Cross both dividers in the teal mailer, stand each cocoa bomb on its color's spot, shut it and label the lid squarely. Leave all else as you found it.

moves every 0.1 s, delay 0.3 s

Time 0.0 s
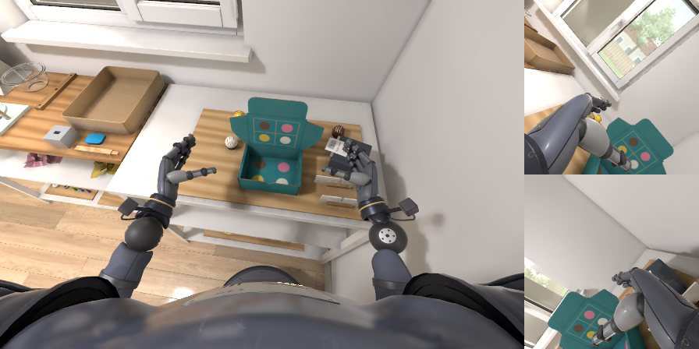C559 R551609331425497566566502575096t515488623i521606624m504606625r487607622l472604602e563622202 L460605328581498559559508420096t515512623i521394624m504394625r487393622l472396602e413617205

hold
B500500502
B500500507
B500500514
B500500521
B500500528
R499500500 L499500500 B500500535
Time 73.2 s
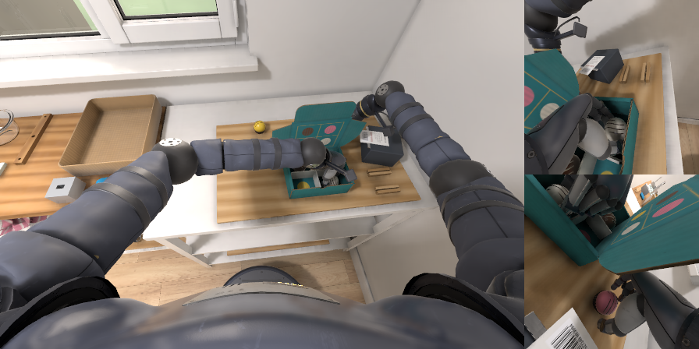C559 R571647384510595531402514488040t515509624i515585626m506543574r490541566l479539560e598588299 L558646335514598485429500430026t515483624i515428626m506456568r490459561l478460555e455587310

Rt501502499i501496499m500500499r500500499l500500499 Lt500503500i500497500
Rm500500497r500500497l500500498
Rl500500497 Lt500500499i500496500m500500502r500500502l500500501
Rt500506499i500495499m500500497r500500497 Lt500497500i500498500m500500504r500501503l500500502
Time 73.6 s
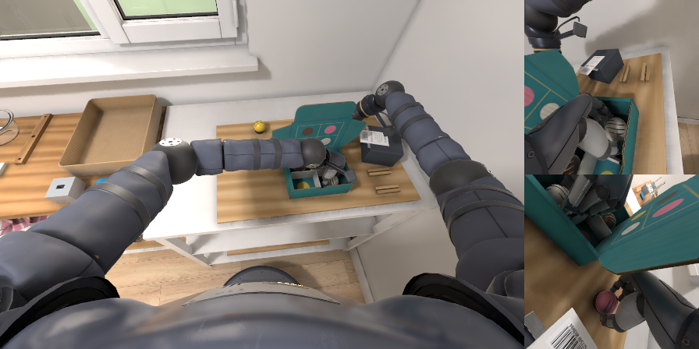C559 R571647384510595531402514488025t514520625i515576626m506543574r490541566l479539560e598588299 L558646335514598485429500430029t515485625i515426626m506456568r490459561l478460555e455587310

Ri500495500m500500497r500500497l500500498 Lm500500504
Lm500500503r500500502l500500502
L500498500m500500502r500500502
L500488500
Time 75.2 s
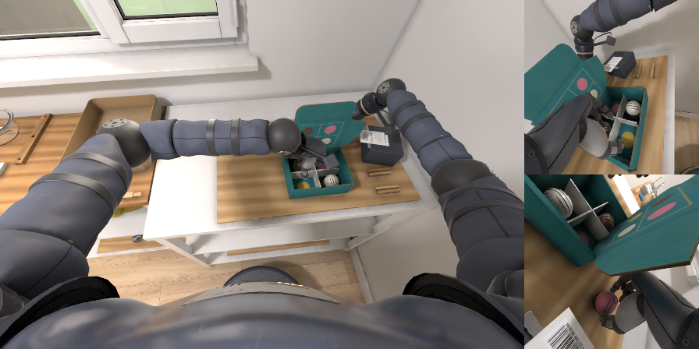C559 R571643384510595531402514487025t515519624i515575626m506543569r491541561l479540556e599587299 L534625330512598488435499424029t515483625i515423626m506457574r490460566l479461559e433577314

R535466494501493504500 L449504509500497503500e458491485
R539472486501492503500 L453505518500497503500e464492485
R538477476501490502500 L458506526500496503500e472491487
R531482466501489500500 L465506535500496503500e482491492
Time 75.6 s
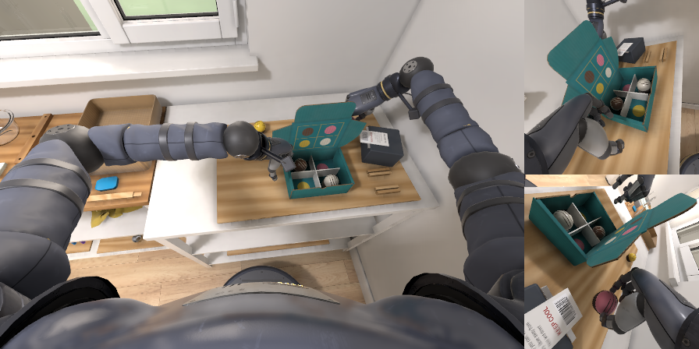C559 R579628384503595532402510481025t515519624i515575626m506543569r491541561l479540556e604581299 L511626331510599489439497421029t515483625i515423626m506457574r490460566l479461559e413576308

R520486458501489500500 L473506542501496503500e493492498
R503490454500490499500 L482504547501496503500e504493505
R487492455500491499500 L489503550501496502500e513495510
R471497461500492499500 L496503552501496502500e520497513
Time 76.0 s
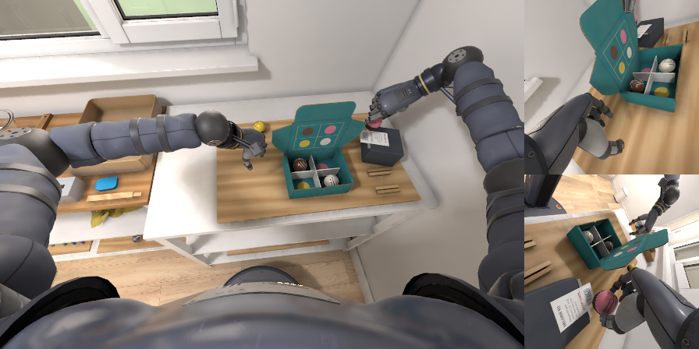C559 R593618373496594534406508467025t515519624i515575626m506543569r491541561l479540556e613577293 L494629343507599489443495418029t515483625i515423626m506457574r490460566l479461559e400572303

R461500468500493499500 L500502552502496502500e525496515
R454503479499494499500 L504502552502496502500e531498516
R450506489499495499500 L507502552501496503500
R449510498499495498500 L510504551501495503500
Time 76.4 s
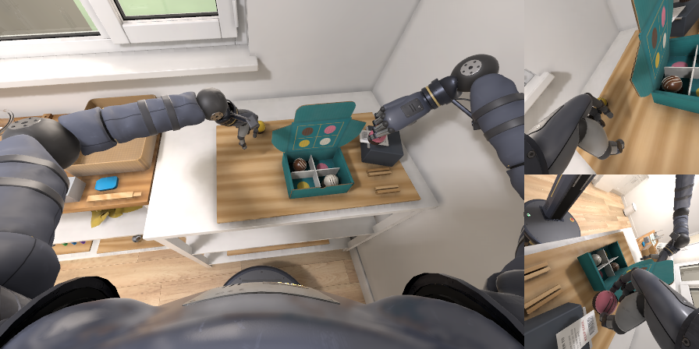C559 R586615355494594535411510455025t515519624i515575626m506543569r491541561l479540556e624578279 L489630365504599491449494414029t515483625i515423626m506457574r490460566l479461559e405570307

R452514504499495498500 L512506548502494503500
R460523505498494498500 L514509538502493504500
R471530505498494498500e481512516 L513510527502493504500
R484530502 L508507513
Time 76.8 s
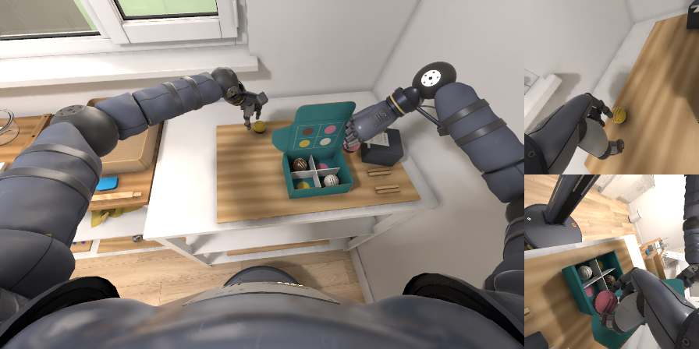C559 R565618351494594533415513448025t515519624i515575626m506543569r491541561l479540556e621582280 L492631387501600492455493411029t515483625i515423626m506457574r490460566l479461559e421569314

R495525500 L503503503
R500514498
R500504499
hold
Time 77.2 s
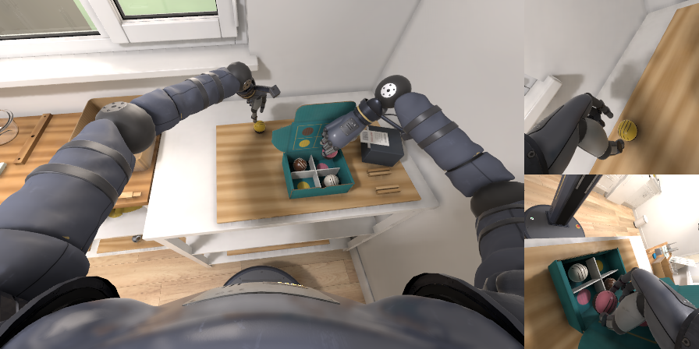C559 R555630352494595531419513443025t515519624i515575626m506543569r491541561l479540556e613587287 L496634397497600493462493408029t515483625i515423626m506457574r490460566l479461559e437570316

hold
R500507500
R500514499501499500500
R500518498
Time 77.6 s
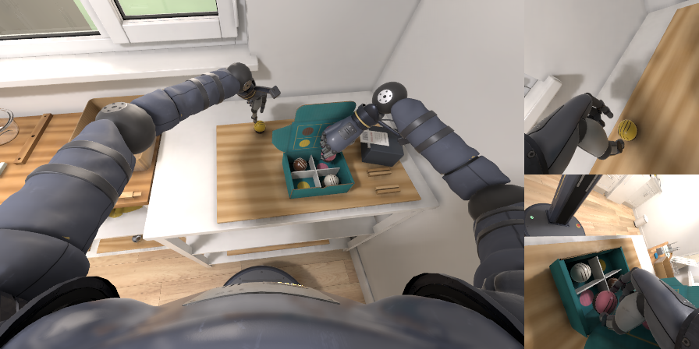C559 R555633352494595531419513443025t515519624i515575626m506543569r491541561l479540556e612588286 L496634397497600494462493408029t515483625i515423626m506457574r490460566l479461559e437570317

R500518499
R500518499
R500516500
R500512500
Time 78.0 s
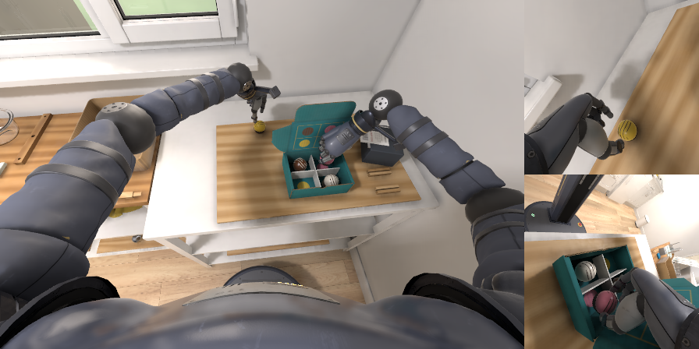C559 R555639352493595532420514442025t515519624i515575626m506543569r491541561l479540556e612590285 L496634397497600494462493408029t515483625i515423626m506457574r490460566l479461559e437570317

R500509499
hold
hold
R500500500t500504500m500501499r499501499l500501499
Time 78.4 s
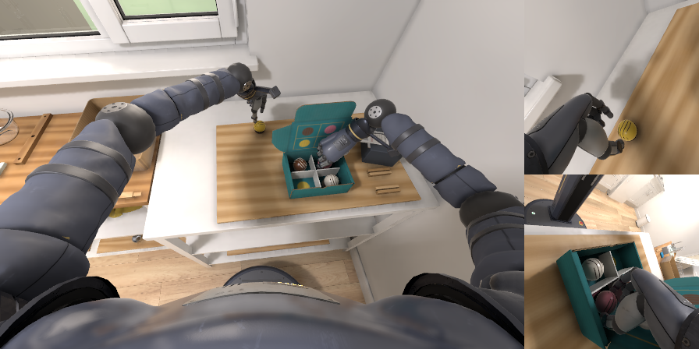C559 R555645352494595532420514442025t515519624i515575626m506543569r491541561l479540556e611593284 L496634397497600494462493408029t515483625i515423626m506457574r490460566l479461559e437570317

hold
L500501500t500504500i500497500
L502508500t500508500i500492500
L503517499
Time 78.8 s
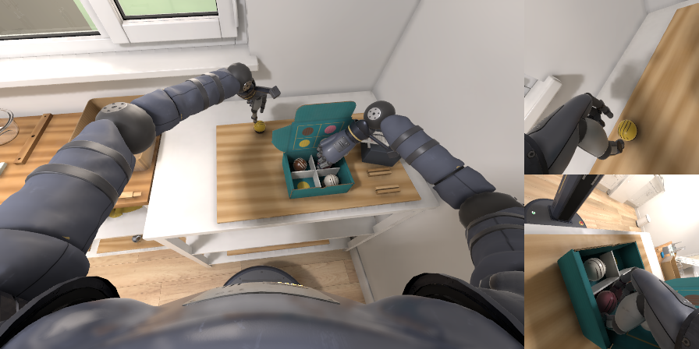C559 R555646352493595532420514442026t515519624i515575626m506544568r490541561l478540555e611593284 L496634397497600494462493408029t515483625i515423626m506457574r490460566l479461559e437570317

L502520499
L500519500500499501500
L500518500
L501515500500500500500
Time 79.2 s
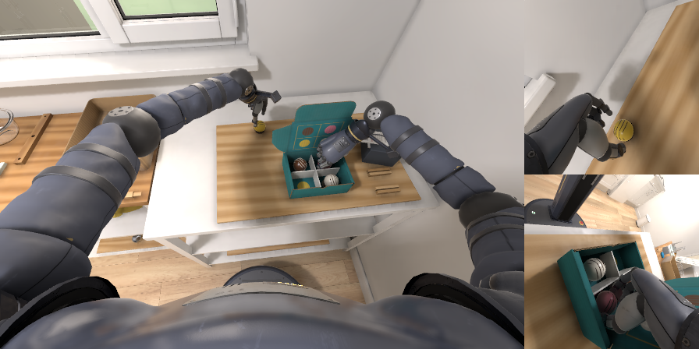C559 R555646352494595532420514442026t515519624i515575626m506544568r490541560l478541555e611593284 L497639397497600493461493408039t515490625i515415626m506457574r490460566l479461559e439572316

L500509500
hold
hold
hold
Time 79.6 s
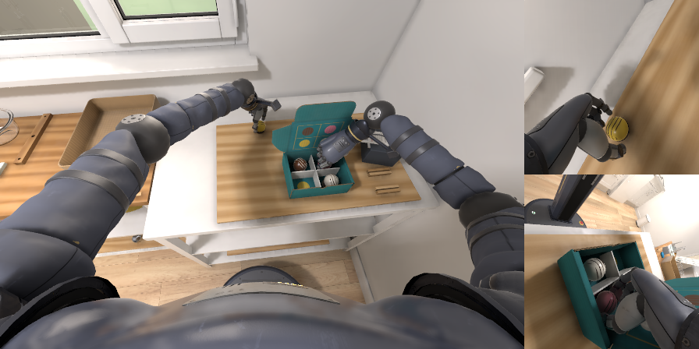C559 R555646352494595532420514442026t515519624i515575626m506544568r490541560l478541555e611593284 L497646397497600493462492408040t515491625i515415626m506457574r490460566l479461559e443576315

Rt500503500i500498500 Lt500490500i500506500
Rt500501500i500500501 Lt500487500i500510500
Rt500498500i500501500 Lt500488500i500510500
Rt500497500i500503500 Lt500499500i500505500
Rt500497500 Lt501497499i501504499m500500499r500500499l500500499
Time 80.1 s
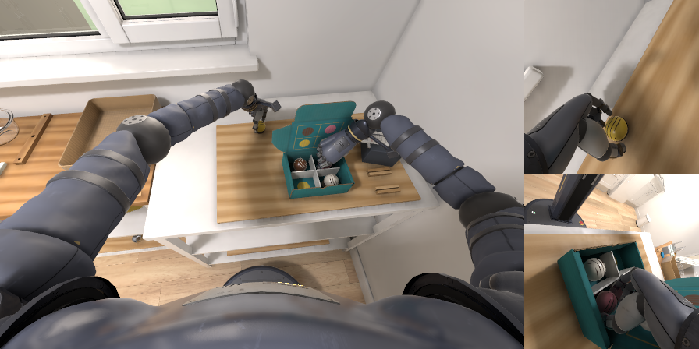C559 R555646352494595532420514442026t515519624i515575626m506544568r490541560l478541555e611593284 L497647397497600493462493408034t515486625i515418626m506457574r490460566l479461559e443576315

Ri500503500 Lm500500497r500500497l500500498
Ri500501500m500500503r500500502l500500502 Lt500494499i500504499l500500497
Ri500500499m500499504 Lm500500497r500500497
Rm500499505r500500502 Lm500500497l500499498
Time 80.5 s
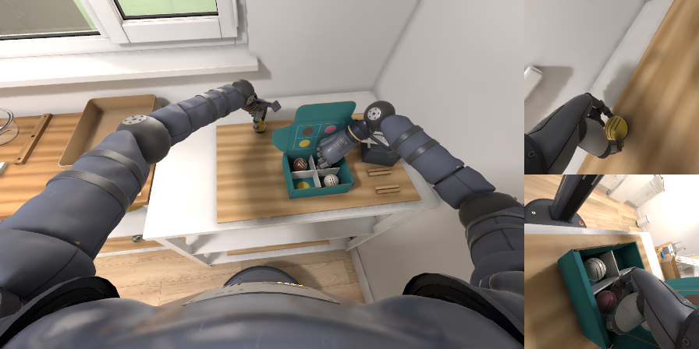C559 R555646352494595532420514442031t515516624i515578626m506544568r490541560l478541555e611593284 L497646397497600493462493408025t515481624i515425625m506457573r490460565l479461559e443576315

Rm500500503r500500502l500500502 Li501505500r499499498
R500493500r500500502
R500481500m500500501r500500502
R500471500r500500502
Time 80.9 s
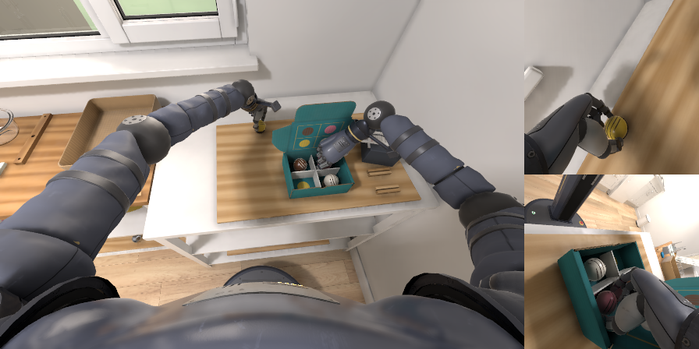C559 R555646352494595532420514442031t515515624i515578625m506543573r490541562l478541557e611593284 L497647397497600493462493408024t515480624i515425625m506456569r490460562l479460555e443576315

R500468500l501499501
R500469500501504500500r500499501
R500473499503510501500
R501478498505514501500
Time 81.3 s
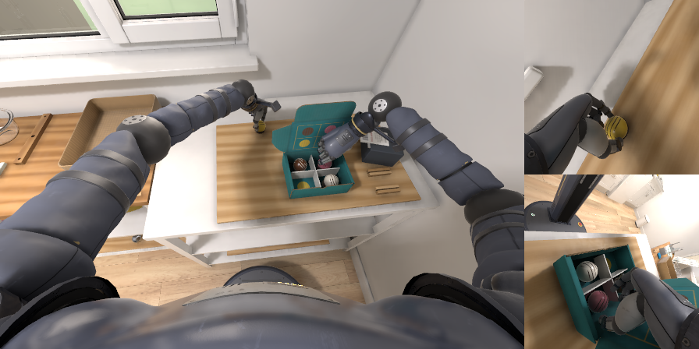C559 R555637352494595532420514442031t515515624i515578625m506543574r490541565l478540558e612591285 L497647397497600493462493408024t515480624i515425626m506457568r490459561l478460555e443576315

R502483496506516502500
R503487495507517502500l500500501 L500493500e497493502
R503490494506518503500 L500482500
R504492493506517504500 L498470497500502500500
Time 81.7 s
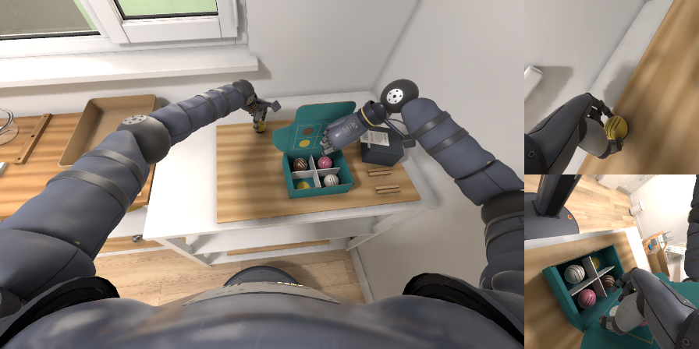C559 R555626351498593537412516456031t515515624i515578625m506543574r490540566l479540559e616587282 L497646397497600493462493408024t515480624i515425626m506457568r490459561l478460555e443576315

R505494492505517506500 L495463490500506500500
R507494492505517507500 L492466478500508500500
R508494492504516507500e516487475 L488477463500508500500
R509494492503516508500 L486487454500507499500
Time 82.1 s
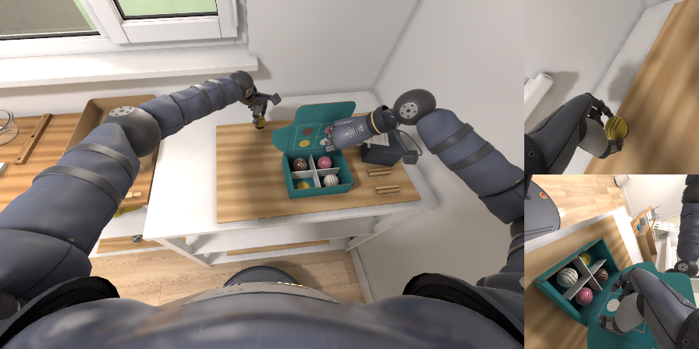C559 R557622349504589545403514482031t515515624i515578625m506543574r490540566l478539560e623586273 L497638396497600493460493409024t515480624i515425626m506457568r490459561l478460555e439572316

R510495493503516508500 L486492450500506498500e452495486
R511497493502517508500 L488495448500506498500
R512499495500517508500 L492495448500505499500
R514500497499517508500 L497496448500505499500
